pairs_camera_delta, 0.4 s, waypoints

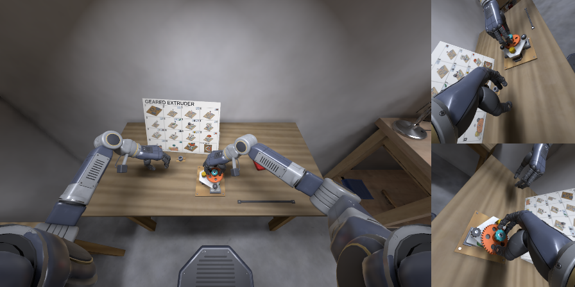R -3 132 716, 0 64 77, -99 -12 10, 36, tips 14 20 124, 29 73 125, 5 70 124, -10 41 62, -22 40 55. L -259 107 699, 0 64 77, -94 27 -23, 39, tips 15 -20 124, 24 -74 125, 6 -73 125, -10 -40 66, -22 -39 60. Base. Head 0 50. Camera 732, 0 -64 -77

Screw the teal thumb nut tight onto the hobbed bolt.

R: position x=+0 y=+0 z=+0 rotation rx=+0.0 ry=+0.1 rz=+0.2 grip=-8 thumb thumb_x=+0 thumb_y=+6 thumb_z=+1 index index_x=-5 index_y=-4 index_z=+0 middle middle_x=+1 middle_y=-2 middle_z=+2 ring ring_x=+0 ring_y=-1 ring_z=+5 little little_x=+1 little_y=-1 little_z=+4 | L: position x=+0 y=+0 z=-1 grip=+1 thumb thumb_x=+0 thumb_y=+0 thumb_z=-1 middle middle_x=+0 middle_y=+0 middle_z=+0 ring ring_x=+0 ring_y=+0 ring_z=+0 little little_x=+1 little_y=+0 little_z=-2 | base forward=+0 left=+0 turn_left=+0.0
